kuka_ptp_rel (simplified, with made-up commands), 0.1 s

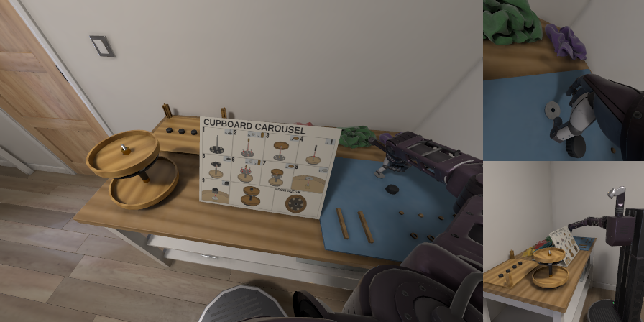R joints 74 83 -95 60 61 -57 76, 376 -687 39, 0 0 -100, 13 -99 0, 30, tips 13 10 91, 13 69 91, 5 36 62, -8 34 56, -18 33 50. Torso joints 647. Base. Head -16 46. Camera 128 -26 529, 67 -19 -72, -28 -96 0

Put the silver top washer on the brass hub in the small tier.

PTP_REL {A1 -0.56, A2 -0.26, A3 -0.23, A4 -0.34, A5 0.17, A6 0.65, A7 0.33}
GRIP(30.1)
